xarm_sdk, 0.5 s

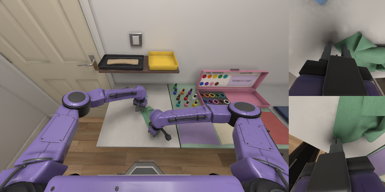R 351 -70 28, 0 0 -100, 75 -67 0, 2. L 544 29 13, 0 0 -100, -36 -93 0, 35. Base. Head 0 50. Camera 126 0 678, 64 0 -76, 0 -100 0
right.set_servo_cartesian([351.4, -70.4, 28.0, 179.9, -0.2, 48.3])
right.set_gripper_position(17)
left.set_servo_cartesian([544.4, 29.1, 13.5, 179.7, 0.0, -20.9])
left.set_gripper_position(317)
base.move(0.0, 0.0, 0.0)
head.move(-0.1, 49.9)

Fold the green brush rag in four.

right.set_servo_cartesian([354.7, -67.0, 27.8, 180.0, -0.1, 48.4])
right.set_gripper_position(0)
left.set_servo_cartesian([544.2, 28.9, 11.3, 180.0, 0.1, -20.9])
left.set_gripper_position(219)
base.move(0.2, 0.0, 0.0)
